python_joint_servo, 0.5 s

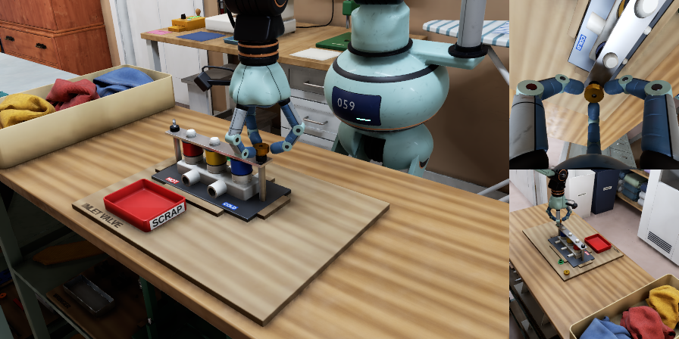R joints -14 41 75 -3 55 -165, 573 140 113, 1 -1 -100, -100 0 -1, 31, tips 0 -24 132, 20 12 132, -20 11 132. Torso joints 270. Base. Camera 1068 603 436, -64 -62 -46, -68 73 -4
arm.servo_j([-0.237, 0.723, 1.313, -0.049, 0.962, -2.883])
arm.gripper.move(0.031)
arm.move_thumb(0.000, -0.024, 0.132)
arm.move_index(0.020, 0.012, 0.132)
arm.move_middle(-0.020, 0.011, 0.132)
torso.move(0.270)
base.move(0.000, 0.000, 0.000)

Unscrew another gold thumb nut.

arm.servo_j([-0.238, 0.728, 1.302, -0.051, 0.976, -1.781])
arm.gripper.move(0.033)
arm.move_thumb(0.000, -0.025, 0.133)
arm.move_index(0.021, 0.012, 0.133)
arm.move_middle(-0.021, 0.012, 0.132)
